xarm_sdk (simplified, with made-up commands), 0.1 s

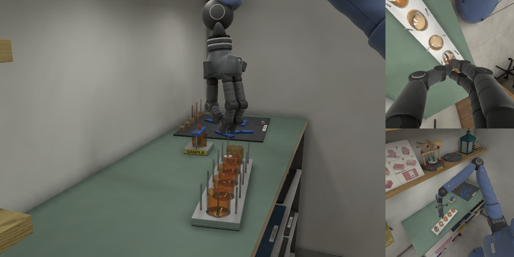R 592 -418 196, 2 19 -98, -14 97 19, 0, tips 0 -6 176, 15 9 178, -15 8 177. Base. Camera 1080 323 415, -46 -85 -25, -88 47 0
arm.set_servo_cartesian([591.9, -418.3, 196.0, 169.1, 2.9, -172.6])
arm.set_gripper_position(0)
arm.move_thumb(0.0, -5.8, 175.6)
arm.move_index(15.2, 9.1, 177.5)
arm.move_middle(-15.2, 7.8, 177.3)
base.move(0.0, 0.0, 0.0)

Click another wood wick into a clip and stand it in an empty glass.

arm.set_servo_cartesian([613.6, -394.2, 165.1, 168.6, 3.4, -173.5])
arm.move_thumb(0.0, -5.4, 175.3)
arm.move_index(15.2, 8.6, 177.2)
